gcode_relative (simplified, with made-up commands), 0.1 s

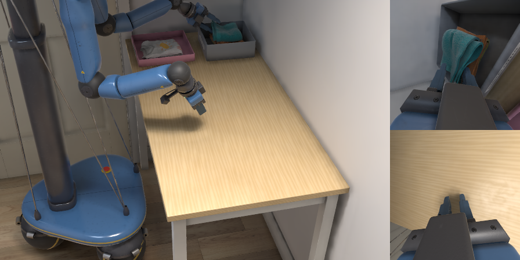R 448 -279 81, 37 33 -87, 31 -93 -22, 23. L 641 321 105, 81 1 -59, -59 -1 -81, 42. Base. Camera 138 -1741 1093, 16 79 -60, 98 -20 0

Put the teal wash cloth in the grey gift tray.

T2 G91 G1 X-5.4 Y-0.1 Z3.4 A-0.2 B1.6 C0.0 S42.3
